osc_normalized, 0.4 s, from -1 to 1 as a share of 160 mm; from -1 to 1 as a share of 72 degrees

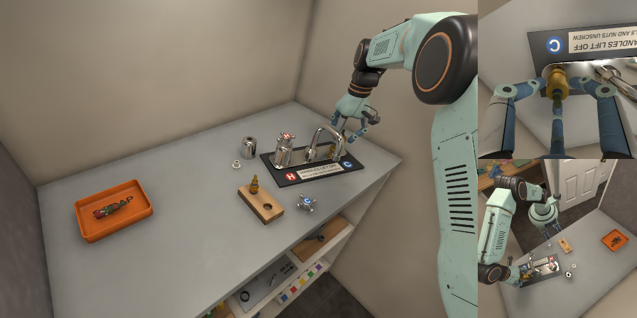R 419 -415 72, 0 0 -100, 79 62 0, 44, tips 0 -30 147, 26 15 147, -25 15 146. Base. Camera 122 237 490, 60 -48 -64, -59 -80 5

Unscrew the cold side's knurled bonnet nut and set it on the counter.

[0.000, -0.001, 0.001, 0.004, -0.002, -0.617, 0.39, 0.000, 0.000, 0.000, 0.000, 0.000, 0.000, 0.000, 0.000, 0.000, 0.000, 0.000, 0.000]
